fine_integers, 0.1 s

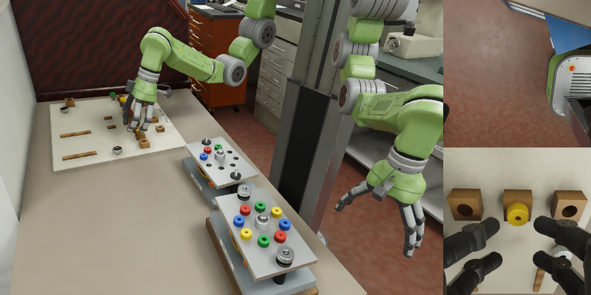R 568 -204 58, 33 -6 -94, 18 98 0, 29, tips 18 -22 147, 18 23 147, -18 23 147, -18 -23 147. L 358 467 73, 0 0 -100, 0 -100 0, 126, tips 18 74 147, 18 -74 147, -18 -74 147, -18 74 147. Base. Camera 914 590 520, -57 -63 -53, -77 64 7
56844,-20400,5794,2571,27831,-468,2926,1840,-2249,14669,1842,2277,14663,-1842,2268,14681,-1842,-2256,14669,35781,46694,7261,31401,6,-35,12610,1844,7400,14657,1842,-7408,14654,-1842,-7408,14653,-1842,7408,14653,0,0,0

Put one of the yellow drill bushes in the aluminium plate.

56837,-20447,4902,2575,27818,-471,2348,1840,-1849,14669,1842,1877,14663,-1842,1868,14681,-1842,-1856,14669,35782,46691,7264,31397,7,-25,12610,1844,7400,14657,1842,-7408,14653,-1842,-7408,14653,-1842,7408,14653,6,1,1
